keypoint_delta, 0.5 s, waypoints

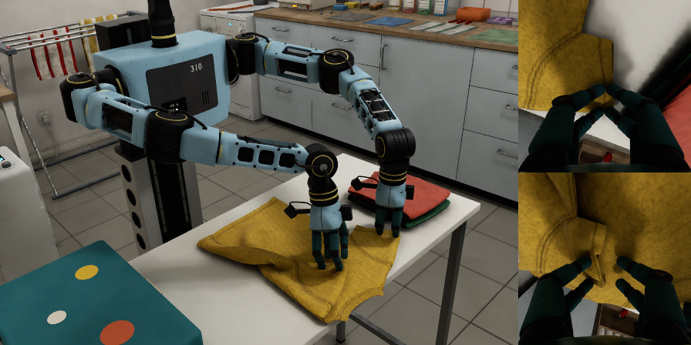R 118 659 830, 12 97 -19, 35 14 93, 33, tips 19 -25 131, 19 24 131, -19 24 131, -19 -25 131. L 264 672 945, 0 100 0, 35 1 94, 0, tips 19 9 130, 19 -7 130, -19 -8 131, -19 8 130. Base. Camera 688, -3 47 88, 100 6 0

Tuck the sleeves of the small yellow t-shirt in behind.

R503464508501501504498500496t500501500i500500500m500499500r500501500 L500463500503500508497499493t500503501i500494501m500495500r500505501 B501500500
